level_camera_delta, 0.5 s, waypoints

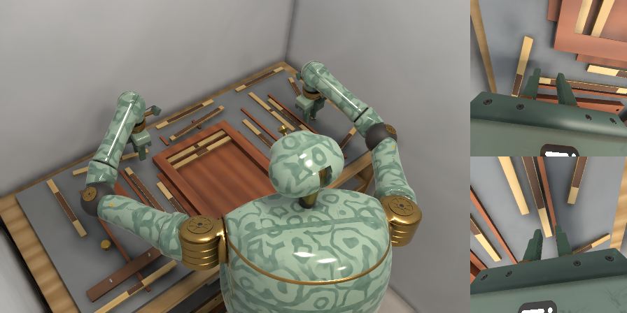R 317 1042 1097, 11 99 9, 77 -14 62, 24. L -260 1045 904, -1 100 0, 56 0 -83, 30. Base. Camera 1137, 4 76 65, 100 -5 0

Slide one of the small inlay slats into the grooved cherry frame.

R500500500 L397499513499517500500 B500500500
